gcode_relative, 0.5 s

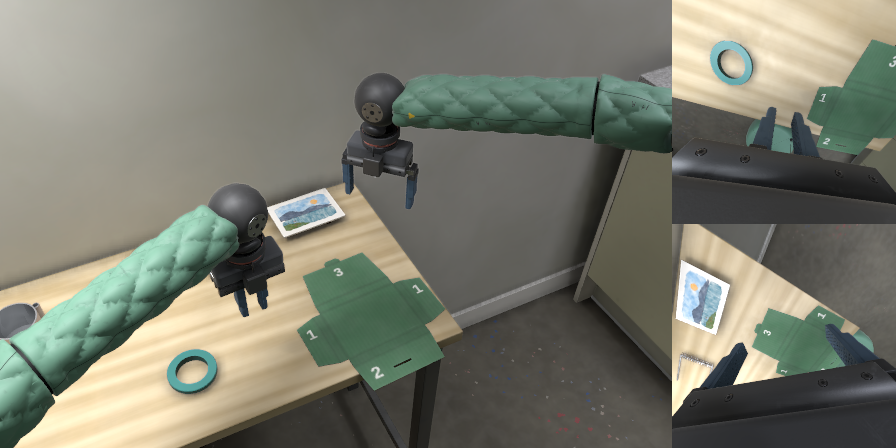R 859 -312 188, -1 0 -100, -80 -60 1, 110. L 769 -1 152, 0 1 -100, -4 -100 -1, 23. Base. Camera 84 209 1005, 63 -35 -69, -50 -86 -3

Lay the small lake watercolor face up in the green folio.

T1 G91 G1 X92.0 Y43.2 Z-36.4 A0.0 B-0.1 C-19.0 S110.0
T2 G91 G1 X-43.1 Y-43.6 Z-31.8 A0.5 B-0.2 C-0.7 S0.2
